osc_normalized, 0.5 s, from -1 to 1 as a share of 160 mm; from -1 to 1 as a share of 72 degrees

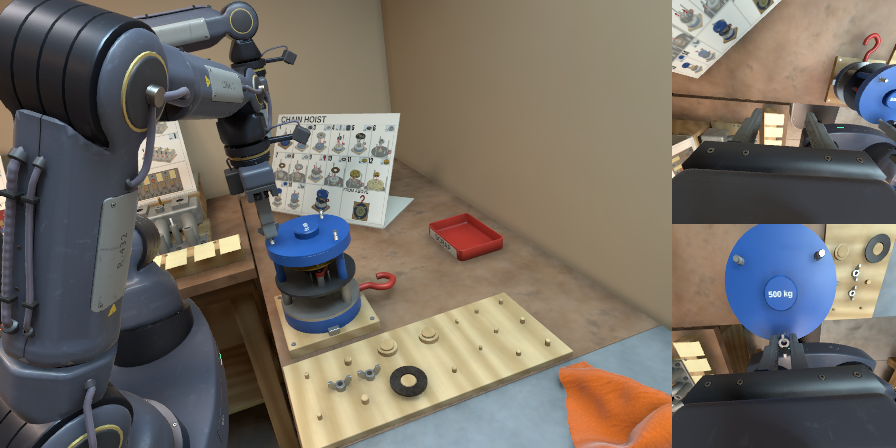R 321 86 218, 0 0 -100, 4 -100 0, 15. L 372 346 312, 0 0 -100, 0 -100 0, 62. Base. Camera 300 -563 525, 18 87 -45, 95 -28 -16

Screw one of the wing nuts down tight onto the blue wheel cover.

[-0.001, 0.001, -0.073, 0.000, 0.000, 0.000, 1.00, 0.000, 0.000, 0.000, 0.000, 0.000, 0.000, -0.13, 0.000, 0.000, 0.000]
